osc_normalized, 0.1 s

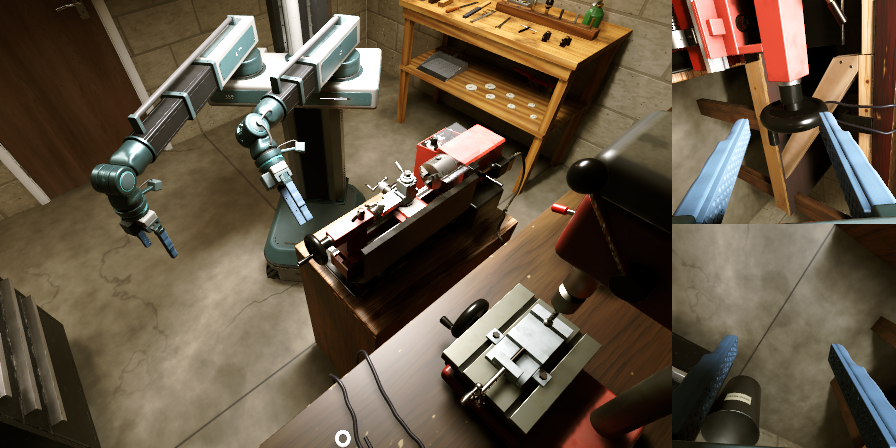R 745 -233 183, 0 0 -100, 31 95 0, 80. L 689 151 272, 55 55 -63, 48 40 78, 60. Camera 1275 336 942, -64 -12 -76, -12 99 -5

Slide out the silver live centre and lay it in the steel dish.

[0.000, 0.000, 0.000, 0.000, 0.000, 0.000, -1.00, -0.097, 0.107, 0.010, 0.016, 0.004, 0.027, -0.51]
